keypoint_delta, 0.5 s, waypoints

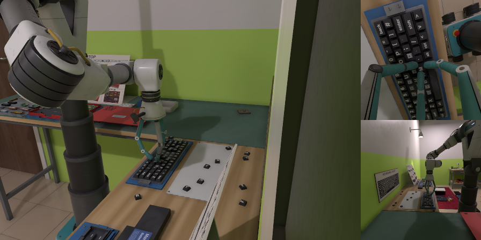R -97 449 806, 0 100 0, -44 0 90, 14, tips 0 -14 199, 12 7 199, -11 6 199. Base. Camera 474, -1 37 93, 100 3 0

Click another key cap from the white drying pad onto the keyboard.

R500499500502500496499500505t500498500i501501500m499501500 B500500500
